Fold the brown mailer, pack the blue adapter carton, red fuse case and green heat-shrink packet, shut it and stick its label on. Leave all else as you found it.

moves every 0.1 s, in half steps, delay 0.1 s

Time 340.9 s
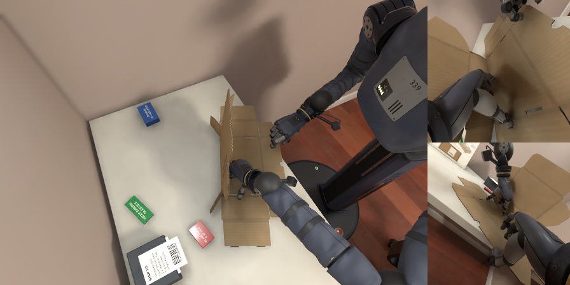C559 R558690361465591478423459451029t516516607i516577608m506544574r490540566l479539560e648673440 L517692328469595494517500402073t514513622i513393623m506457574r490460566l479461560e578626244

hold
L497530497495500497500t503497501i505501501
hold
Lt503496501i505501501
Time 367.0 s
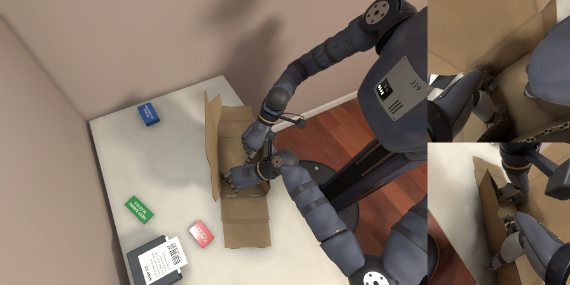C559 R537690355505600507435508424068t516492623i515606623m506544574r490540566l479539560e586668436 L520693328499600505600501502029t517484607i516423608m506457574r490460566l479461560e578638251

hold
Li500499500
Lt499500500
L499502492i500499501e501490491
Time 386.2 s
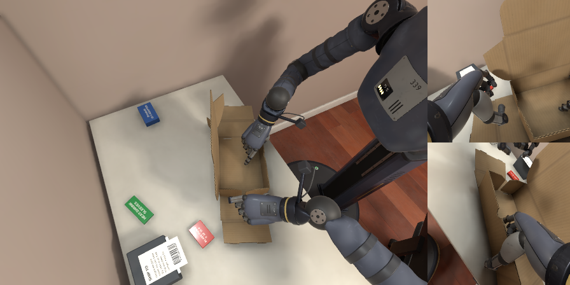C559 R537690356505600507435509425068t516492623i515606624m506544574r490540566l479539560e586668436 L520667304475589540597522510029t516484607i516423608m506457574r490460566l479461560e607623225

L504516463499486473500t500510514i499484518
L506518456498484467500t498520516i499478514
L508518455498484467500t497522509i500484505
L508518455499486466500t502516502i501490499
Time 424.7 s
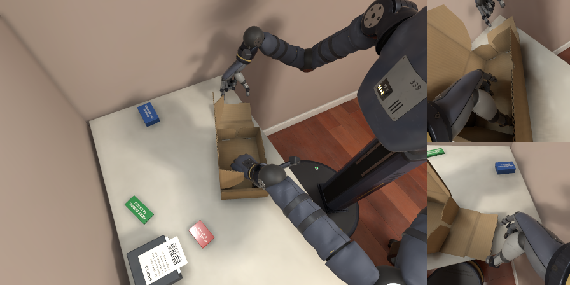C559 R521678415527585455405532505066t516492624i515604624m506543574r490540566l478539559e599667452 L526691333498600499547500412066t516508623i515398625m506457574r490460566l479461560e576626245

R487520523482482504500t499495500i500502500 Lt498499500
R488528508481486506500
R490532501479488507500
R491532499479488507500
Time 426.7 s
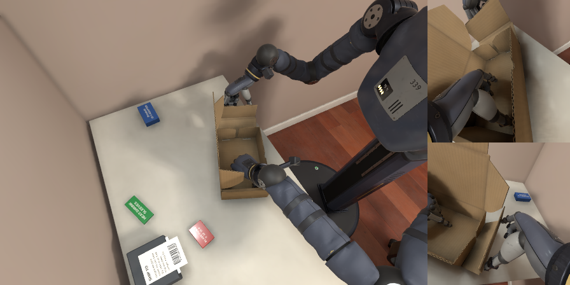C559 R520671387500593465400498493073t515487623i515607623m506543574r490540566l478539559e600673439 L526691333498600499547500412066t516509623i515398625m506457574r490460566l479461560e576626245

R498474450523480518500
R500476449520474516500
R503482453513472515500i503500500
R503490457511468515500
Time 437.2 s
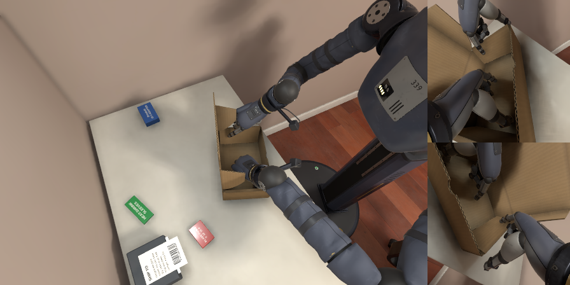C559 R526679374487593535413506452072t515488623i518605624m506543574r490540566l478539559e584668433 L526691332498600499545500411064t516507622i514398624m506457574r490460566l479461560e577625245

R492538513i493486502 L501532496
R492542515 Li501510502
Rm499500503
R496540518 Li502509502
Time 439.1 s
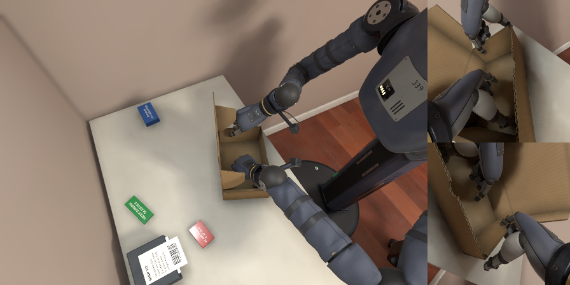C559 R525680374484592535412503453068t515488623i515599625m506542573r490540566l478539559e585669433 L526691333497600499546501411065t516508622i515400625m506457574r490460566l479461560e577626245

R497524516i500492501
R494514515503506491500
R494504515
R493504511503498491500 Li503509502
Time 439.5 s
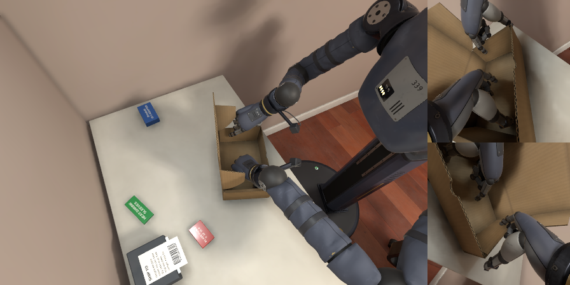C559 R526679374487592536411505454069t515488623i517600625m506543578r490540566l478539559e585669432 L526691333497600500546501411065t517509622i515400625m506457574r490460566l479461560e577626245

R491510505504484492500i497491502m500502504
R494510506505492496500m500500502 L505532490
R497508509506514498500m500500501 L506532485i502508502
R496500514504520499500 L507532483
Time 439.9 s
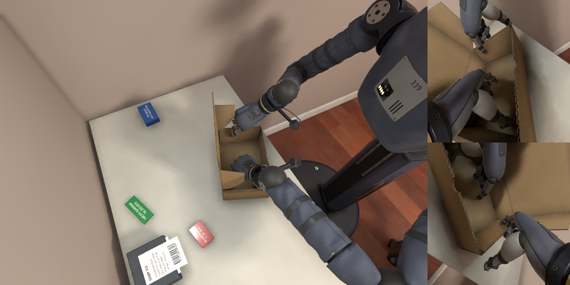C559 R526679374487592537414508450069t515488623i516600625m506544580r490540566l478539559e584668432 L526691333497600500546501411065t517508622i516400625m506457574r490460566l479461560e577626245

R496490520499510498500i496491501m500499499
R496498518497504499500i495491501m500500495 L506532487
R494516513498504501500i493490501m500500495 Li499511503
R492526509m500500496 L505532490i499512503
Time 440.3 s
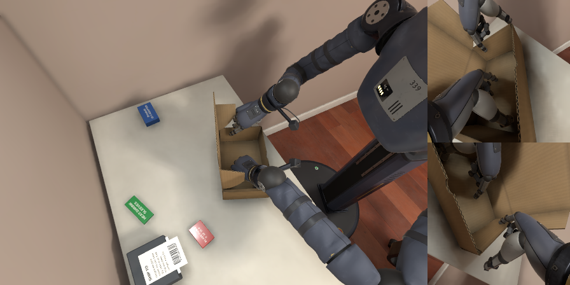C559 R526678375489592537412508453070t515488623i519600625m506544577r490540566l478539559e584669432 L526691332498600499546500411065t518507623i518397625m506457574r490460566l479461560e577625244

R492530509 L504532492
R493532511i494492501 L503532495i499512502
R496538512 L501532497
R496540512
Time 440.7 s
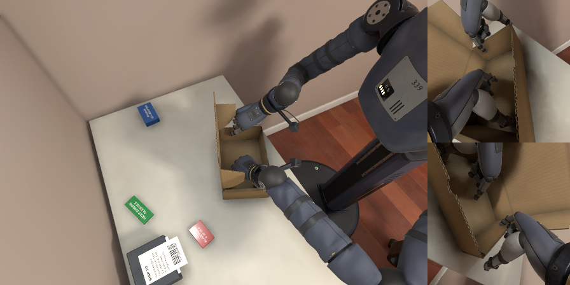C559 R526679375486592535412505453068t515488623i515597626m507544574r490540566l478539559e586669433 L526691332498600499546500411065t517507622i516398625m506457574r490460566l479461560e577626245

Li500510502
R496536514
Ri497496500m499499501 L502532493
Ri498496500
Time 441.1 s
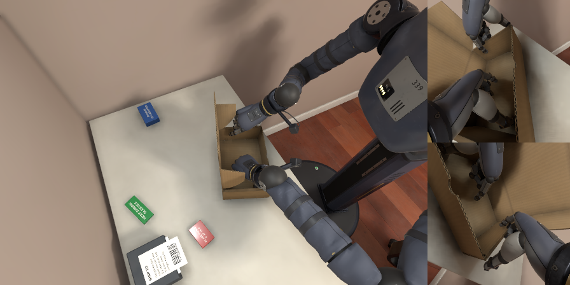C559 R525680374485592535411503454067t515487623i514595626m507543574r490540566l478539559e586669433 L526691333497600499546501411066t516509622i515399625m506457574r490460566l479461560e577626245

hold
hold
Rl501500501
Ri498496501m499500501
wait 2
Ri498496500
Ri498497500
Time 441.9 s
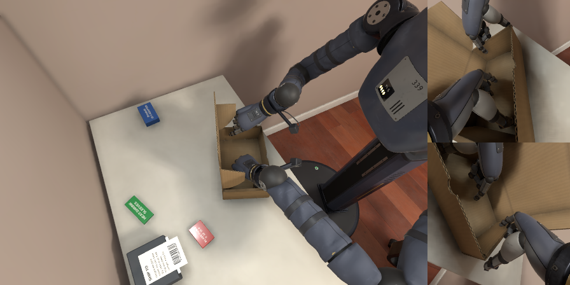C559 R525680374485592535411503454067t515487623i515595626m506543574r490541566l479539560e586669433 L526691333497600499546501411066t516509622i515399625m506457574r490460566l479461560e577626245

hold
Li501510502
Ri498498500l500500499
hold
hold
Li502509502
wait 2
Ri499497500
hold
Ri499497501
Rl500500501
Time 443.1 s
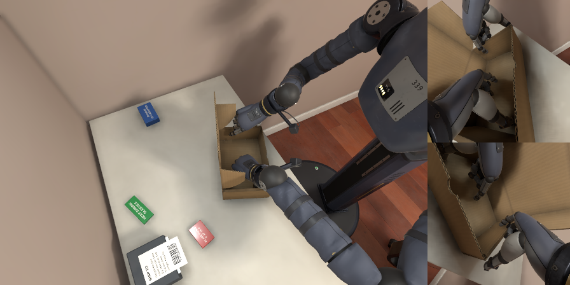C559 R525680374485592535411503454067t515487623i516596626m506543574r490541566l479539559e586669433 L526691333497600499546501411066t516509622i515399625m506457574r490460566l479461560e577626245

hold
hold
Ri498497500
R497530511i498498500
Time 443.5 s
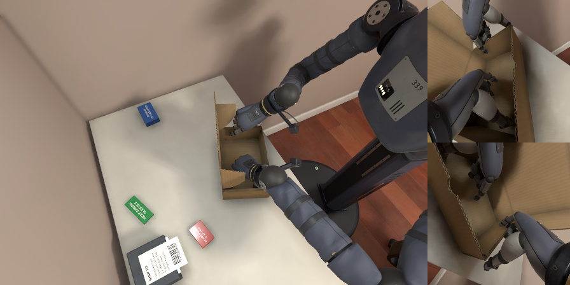C559 R525680374485592535411503454067t515487623i516596626m506544574r490541566l479539560e586669433 L526691333497600499546501411066t516509622i515399625m506457574r490460566l479461560e577626245

R498508507502504487500m499499501
R501484504497502486500i498498500l501500500
R506464506490494489500i498497500 L502532493i501509502
R511450509482488491500m501500499l500500499
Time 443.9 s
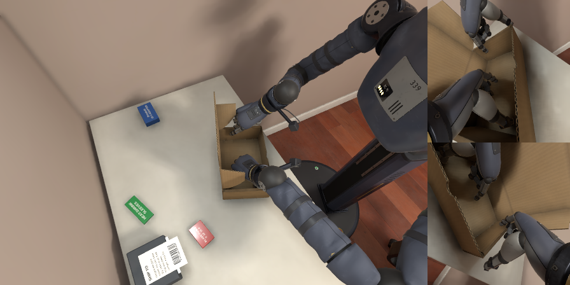C559 R527676375490594532412507453067t515487623i515597626m505543575r490541566l479539560e585669432 L526691333497600500546501411066t517510622i516400625m506457574r490460566l479461560e577626245

R515450514480484490500m501501499 Li500509502
R514454516479482492500
R510464518478480497500i500505499
R507474521477478499500i501509498 Li500508502
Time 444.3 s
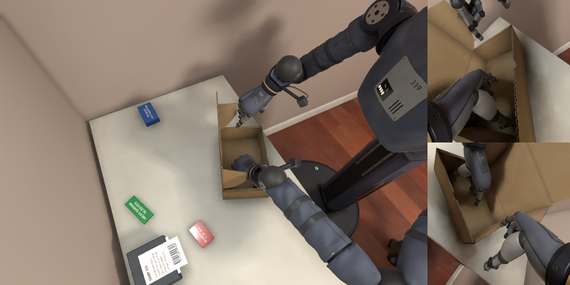C559 R531666377491598515420502441067t515487623i514596626m506544574r490541566l479539559e586668437 L526691333497600500546501411066t517510622i516401625m506457574r490460566l479461560e577626245

R507478521475478502500i501509498
R506480519478482503500i501506499
R501488510488490502500
R497498503496496499500
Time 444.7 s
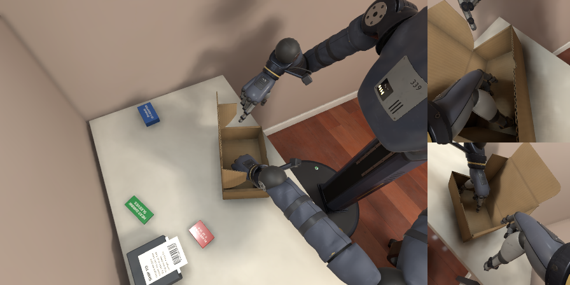C559 R533661381488599500428491431072t515488623i515606624m506544574r490541566l479539559e592668444 L526691333497600500545501411066t516510622i515401626m506457574r490460566l479461560e577626245

hold
Li500507501
hold
hold
R493504498
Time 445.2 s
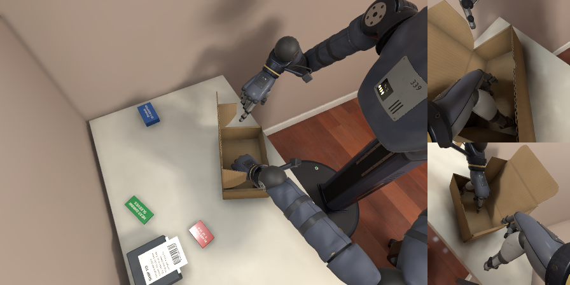C559 R533662381488599499428491431072t515488623i515606624m506544574r490541566l479539559e592668444 L526691333497600500545501411066t517510622i515400625m506457574r490460566l479461560e577626245

R493506498
Li500508502
hold
hold
hold
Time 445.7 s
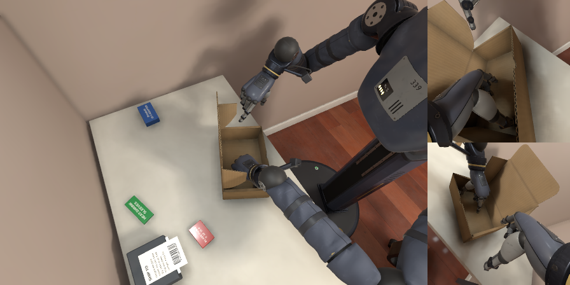C559 R533662380488599499428491431072t515488623i515606624m506544574r490541566l479539559e592668444 L526691333497600500545501411066t517510622i515401626m506457574r490460566l479461560e577626245

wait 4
R493496523496488495500
R489488548493478492500
R481486557492474490500 Li500507501
R473488553492472488500
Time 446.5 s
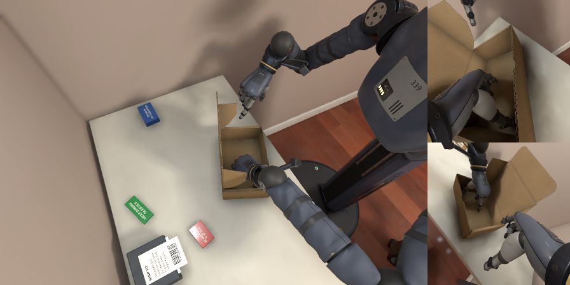C559 R532660387492600495436491424072t515488623i515606624m506544574r490541566l479539559e592664451 L526691333497600500545501411066t517510622i515400625m506457574r490460566l479461560e577626245

R457492548492472490500
R445494537493474492500
R445498506496480493500 Li500508502
R453504473499490498500
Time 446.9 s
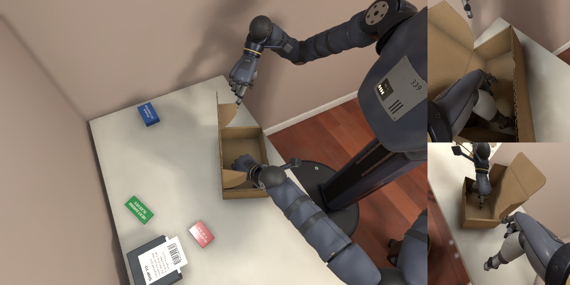C559 R523658396501599489452491413072t515488623i515606624m506544574r490541566l479539559e585659454 L526691333497600500545501411066t516510622i515400625m506457574r490460566l479461560e577626245

R486510456498504501500
R516512453497516503500
R523508450497524503500e521530474
R513502445499526503500 Le496502506
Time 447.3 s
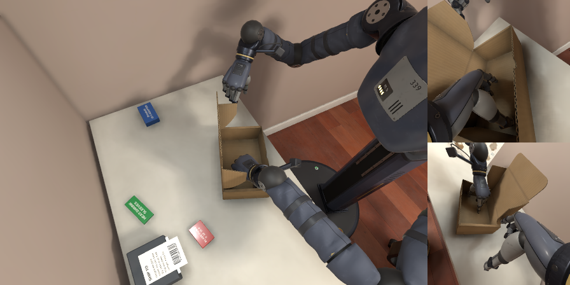C559 R523659387500599487448489416072t515488623i515605624m506544574r490541566l479539559e585662448 L526691333497600500545501411066t517510622i515401625m506457574r490460566l479461560e577626245

R498498442501528504500
R485496442501530504500
R475496443501530504500
R466500448503530503500i500503499 Li501508502
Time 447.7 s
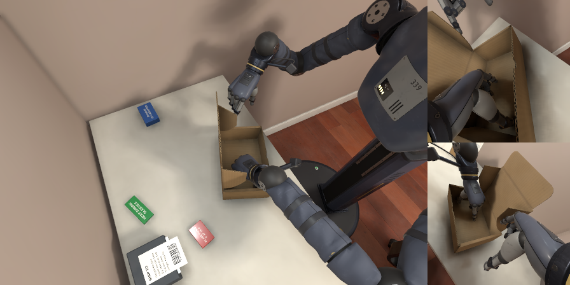C559 R522658374494599488431488429071t515488623i515603624m506544574r490541566l479539559e582665439 L526691333497600500545501411066t516510622i515401625m506457574r490460566l479461560e577625245

R460506456505530503500
R458508463505528503500i501504498
R468508475503520503500i501505498 Li501507501
R483506487501512502500
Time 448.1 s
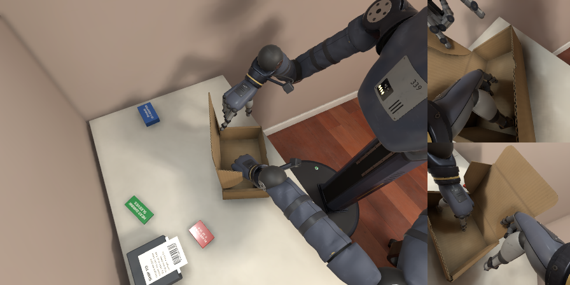C559 R515659366490599493417488445070t515488623i515602625m506544574r490541566l479539559e578665429 L526691333497600500546501411066t517510622i515401626m506457574r490460566l479461560e577625245

R511506496502508499500i500508497 Li500506501
R537506503506504498500
R548504505508504497500i500508497
R552504504508504497500 Li500507502
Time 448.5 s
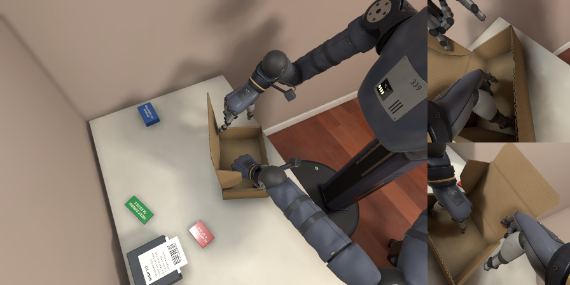C559 R520659365489599496414489450072t515488623i515605624m506544574r490541566l479539559e580667429 L526691333497600500546501411066t517510622i515400625m506457574r490460566l479461560e577625245

R551504500508504497500 Li501508502
R550506498507504496500
R550504498507504496500i500501500
R546504499505504496500i500498501
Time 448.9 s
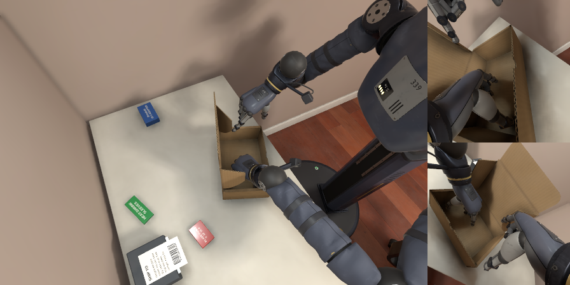C559 R532659366491600501412492452074t515488623i515610622m506544574r490541566l479539559e583669428 L526691333497600500546501411066t517510622i516401626m506457574r490460566l479461560e577625245

R525504500i500496501 Li500507501
Ri500496501
R496502499502500499500i500498501
hold
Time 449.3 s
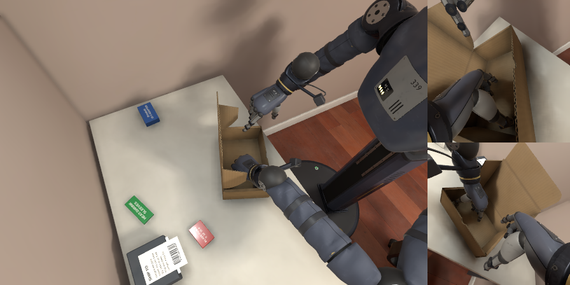C559 R537659366491600503412494454072t515488623i515606623m506544574r490541566l479539559e584669428 L526691333497600500546501411066t517510622i515400625m506457574r490460566l479461560e577625245

hold
Li500508502
hold
hold
Li501508502
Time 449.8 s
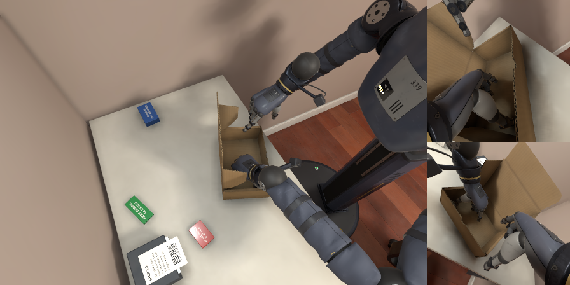C559 R537659366491600504412494454072t515488623i515606624m506544574r490541566l479539559e584669428 L526691333497600500545501411066t517510622i515401626m506457574r490460566l479461560e577625245

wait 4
Li500507501
hold
Li500506501
hold
Li500507502
hold
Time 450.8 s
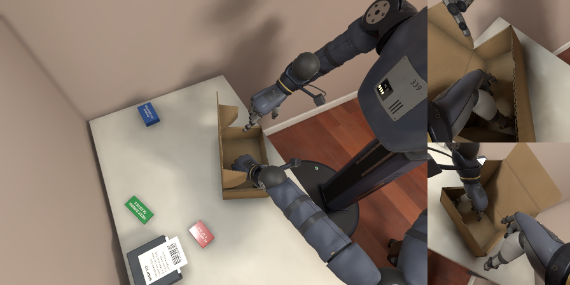C559 R537659366491600504412494454072t515488623i515606624m506544574r490541566l479539559e584669428 L526691333497600500545501411066t517510622i515400625m506457574r490460566l479461560e577625245

hold
Li501507501
hold
Li501506501
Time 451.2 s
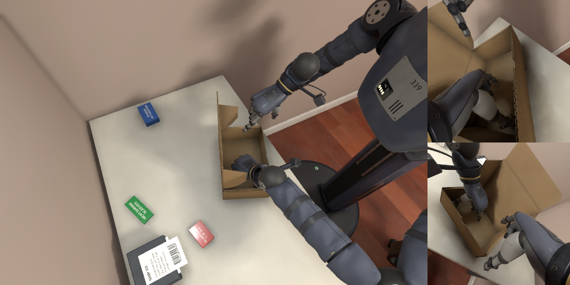C559 R537659366491600504412494454072t515488623i515606624m506544574r490541566l479539559e584669428 L526691333497600500545501411066t517510622i515400625m506457574r490460566l479461560e577625245

hold
hold
Li500507502
Li500508502
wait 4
Li500507501
hold
hold
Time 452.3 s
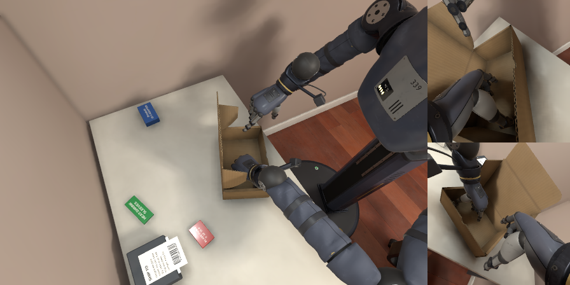C559 R537659366491600504412494454072t515488623i515606624m506544574r490541566l479539559e584669428 L526691333497600500545501411066t517510622i515400625m506457574r490460566l479461560e577625245

hold
hold
Li501508502
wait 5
Li500508502
hold
hold
hold
hold
Li500507501
hold
Li500506501
